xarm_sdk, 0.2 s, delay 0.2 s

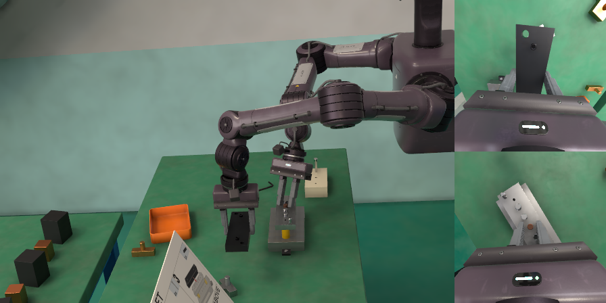R 456 77 92, 21 41 -89, 89 -45 0, 25. L 568 301 141, 0 0 -100, 100 0 0, 56. Base. Camera 363 1847 1053, 13 -91 -41, -99 -10 -9
right.set_servo_cartesian([456.1, 76.9, 92.4, 179.8, -27.7, 63.1])
right.set_gripper_position(192)
left.set_servo_cartesian([567.7, 300.7, 140.5, 179.8, 0.1, 89.7])
left.set_gripper_position(432)
base.move(0.0, 0.0, 0.0)

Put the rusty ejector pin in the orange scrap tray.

right.set_servo_cartesian([455.3, 76.1, 92.6, 179.8, -27.7, 63.1])
right.set_gripper_position(0)
left.set_servo_cartesian([567.6, 300.6, 144.8, 179.8, 0.0, 89.7])
left.set_gripper_position(353)
